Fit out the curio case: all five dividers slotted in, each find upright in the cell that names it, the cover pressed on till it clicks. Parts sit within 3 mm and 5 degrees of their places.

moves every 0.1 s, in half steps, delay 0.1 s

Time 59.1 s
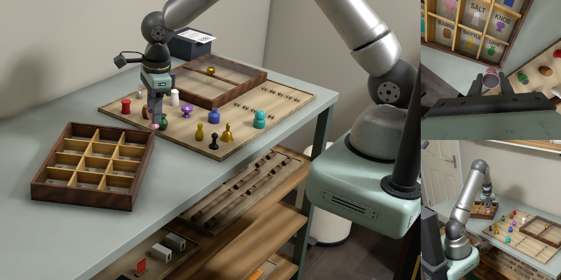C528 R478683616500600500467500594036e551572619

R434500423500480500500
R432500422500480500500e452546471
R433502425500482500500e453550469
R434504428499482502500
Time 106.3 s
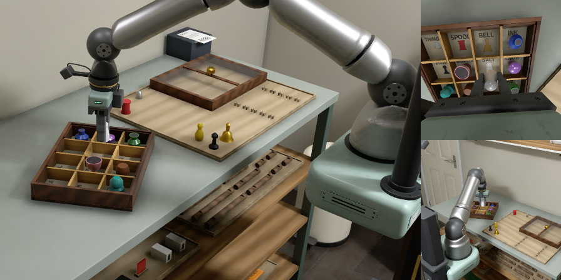C528 R449690599499600500507500600028e531593607

hold
hold
hold
R500520500
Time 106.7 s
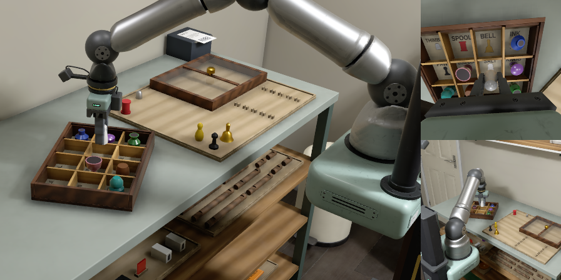C528 R448691598499600500507500600028e530594606

R498540499
R498550499
R500548500
R500538500
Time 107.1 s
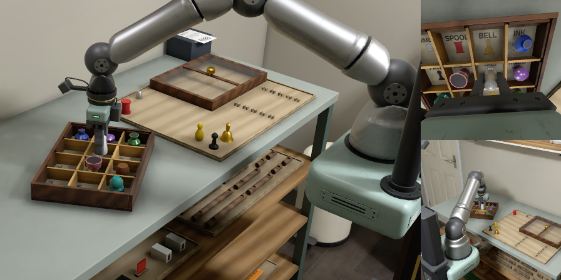C528 R448699598500600500507500600028e528598606

R500524500
R500512500
hold
R500502500
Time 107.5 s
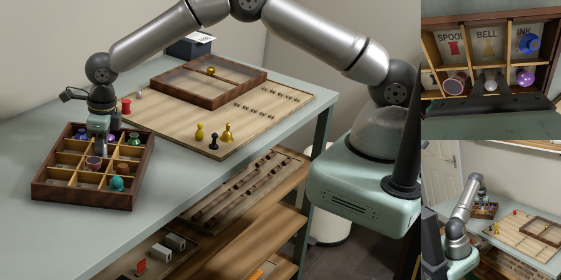C528 R448704598499600500507500600028e527601606

hold
R500502500500500500510
hold
hold
hold
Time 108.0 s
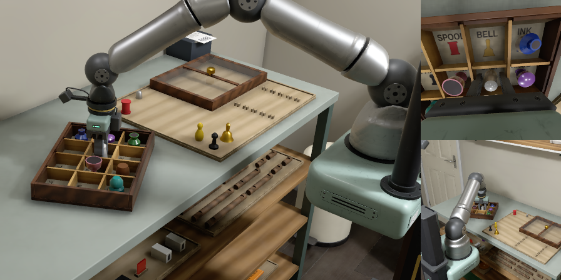C528 R448704598499600500507500600038e527601606

R500496500
R500480500
R501460503e509480508
R501438514e517470515
R504430533
